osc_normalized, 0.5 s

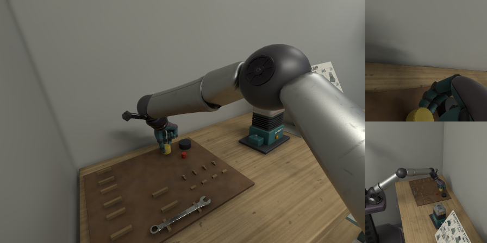R 770 15 47, 0 -1 -100, 76 -65 0, 32, tips 15 24 124, 24 71 125, 6 71 125, -10 40 61, -21 39 55. Base. Camera 178 225 417, 82 -41 -40, -48 -87 -9

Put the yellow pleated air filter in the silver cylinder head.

[-0.001, -0.002, 0.022, 0.000, 0.000, 0.000, 0.64, 0.000, 0.000, 0.000, 0.000, 0.000, 0.000, 0.000, 0.000, 0.000, 0.001, 0.005, -0.017, -0.007, 0.007, -0.017, 0.000, 0.000, 0.000]
